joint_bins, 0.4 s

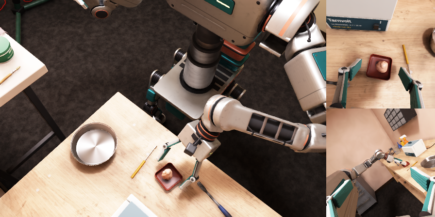R joints 28 30 31 135 -95 108 -25, 375 -240 1183, 21 97 -7, 89 -22 -40, 144. L joints 74 54 -66 120 -153 95 22, 619 256 928, 56 -12 -82, -21 -98 0, 100. Torso joints 239. Camera 842 351 1744, -40 -28 -87, -63 77 5

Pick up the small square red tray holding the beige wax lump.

128 128 128 128 128 128 128 255 123 126 127 124 125 122 129 177 128
